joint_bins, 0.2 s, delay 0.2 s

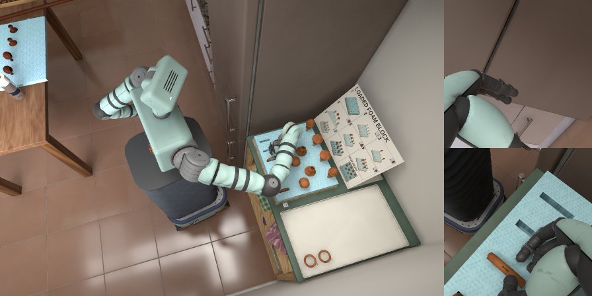R joints 62 52 -61 86 -128 114 110, 436 -244 910, -36 -52 -77, 2 82 -57, 10, tips 14 23 90, 15 56 92, 5 36 62. L joints -57 17 0 109 6 0 -6, 83 384 692, 17 29 -94, -98 8 -16, 81, tips 13 10 103, 18 -89 104, 3 -90 105. Torso joints 286. Base. Camera 9 -649 2216, 15 39 -91, 90 -43 -3

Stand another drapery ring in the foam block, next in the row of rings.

131 149 126 142 138 128 85 34 128 128 128 128 128 128 128 128 128 128 128 128 128 128 128 128 255 128 128 128 128 128 128 128 128 128 128 128 128 128
